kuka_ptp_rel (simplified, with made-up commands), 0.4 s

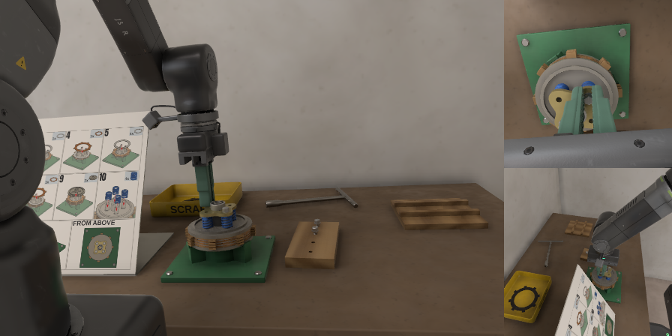R joints 5 37 105 0 38 -95, 456 -100 930, 0 0 -100, 100 0 0, 9. Torso joints 512. Base. Camera -218 -307 1128, 96 17 -21, 16 -98 -8

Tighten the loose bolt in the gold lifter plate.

PTP_REL {A1 0.13, A2 0.24, A3 -0.55, A4 0.04, A5 0.38, A6 23.54}
GRIP(0.5)
